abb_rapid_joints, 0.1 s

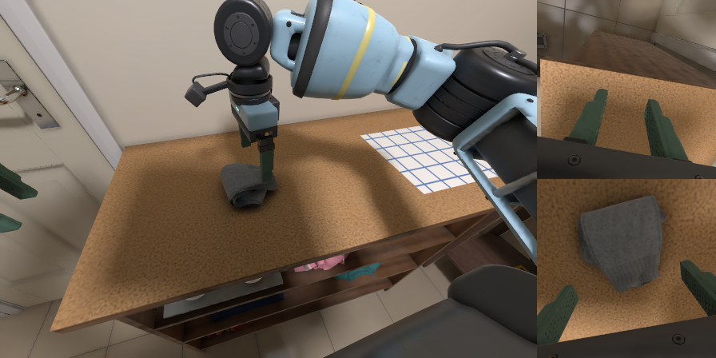R joints 135 25 -83 90 100 -101 -28, 539 -104 938, -1 -1 -100, 100 7 -1, 110. L joints 154 52 -98 111 -74 93 -35, 490 244 978, 14 -1 -99, 99 -7 14, 41. Torso joints 288. Base. Head -19 45. Camera 227 -26 1191, 67 -23 -70, -32 -95 0
T_ROB_R: MoveAbsJ [134.9,25.0,-83.3,89.8,99.8,-101.5,-27.7], vmax, fine, tool0;
T_ROB_R: g_MoveTo 109.6;
T_ROB_L: MoveAbsJ [154.2,51.7,-98.2,111.3,-73.9,92.8,-34.7], vmax, fine, tool0;
T_ROB_L: g_MoveTo 40.5;
Set_torso [287.6];
Set_base [0.0,0.0,0.0];
Set_head [-18.8,44.7];

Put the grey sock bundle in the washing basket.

T_ROB_R: MoveAbsJ [134.4,25.1,-83.4,90.2,99.4,-101.0,-27.4], vmax, fine, tool0;
Set_base [-0.1,0.0,0.0];
Set_head [-18.7,44.7];
